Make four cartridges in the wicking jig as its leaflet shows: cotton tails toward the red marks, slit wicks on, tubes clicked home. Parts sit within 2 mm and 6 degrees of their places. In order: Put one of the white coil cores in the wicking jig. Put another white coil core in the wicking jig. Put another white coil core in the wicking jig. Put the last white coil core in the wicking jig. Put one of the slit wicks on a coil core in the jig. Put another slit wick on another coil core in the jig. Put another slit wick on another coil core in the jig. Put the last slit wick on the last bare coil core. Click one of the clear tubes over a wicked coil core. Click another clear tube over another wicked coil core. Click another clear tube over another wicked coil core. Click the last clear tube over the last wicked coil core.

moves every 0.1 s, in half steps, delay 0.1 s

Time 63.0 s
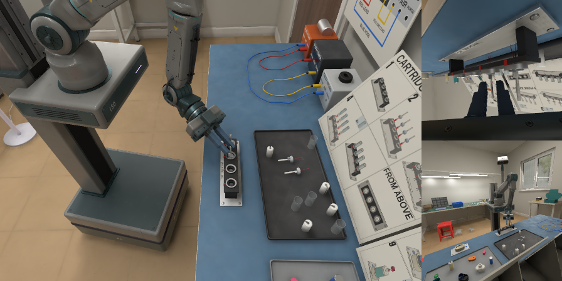C548 R507646368564541434572500570013e480534412

R500492500
R499480501
R504462498504502496500
R517450494512502490500
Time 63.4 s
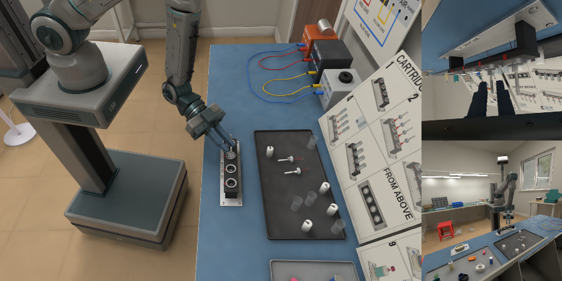C548 R507644368563541434572500570013e479533412

R532454489528506479500
R543472486546510469500
R549486486558512462500
R548492487564514461500
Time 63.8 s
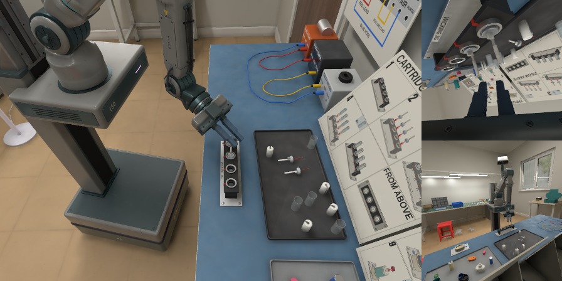C548 R514636366567544441573472562013e471522407

R544494489565516463500
R542496490567518467500
R539498490568518468500
R537498490569520471500
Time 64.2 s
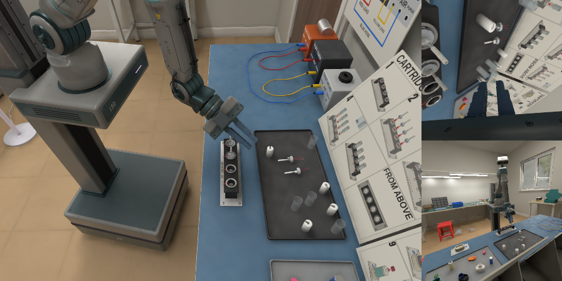C548 R523635363573551454567432530013e463519393

R535500492570520475500
R535500492570522478500e450508422
R535500492570524481500
R535500492570526484500
